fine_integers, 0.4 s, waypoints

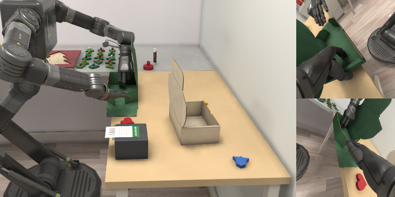R 342 -261 823, 6 19 -98, 47 86 20, 30, tips 55 104 74, 27 144 97, 4 153 102, -17 144 97, -40 123 85. L 395 74 825, 1 21 -98, 5 98 21, 62, tips 15 -8 125, 24 -85 125, 6 -85 125, -10 -40 66, -21 -39 60. Base. Camera 428 -1575 1455, 5 91 -40, 100 -5 1
34224,-26134,82326,7607,30219,3164,2988,5542,10355,7399,2679,14365,9715,444,15321,10208,-1750,14448,9716,-4038,12303,8512,39454,7409,82501,795,31183,3315,6159,1486,-816,12476,2426,-8470,12521,641,-8478,12516,-1000,-4032,6620,-2112,-3879,5971,0,0,0

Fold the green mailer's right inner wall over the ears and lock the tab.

34153,-26093,82320,7576,30218,3152,2961,5546,10356,7391,2686,14378,9733,445,15334,10193,-1756,14521,9746,-4044,12300,8516,39337,7462,81624,802,31181,3345,6283,1486,-816,12376,2326,-8570,12521,638,-8568,12537,-1006,-4051,6605,-2083,-3881,5973,9,-1,-4
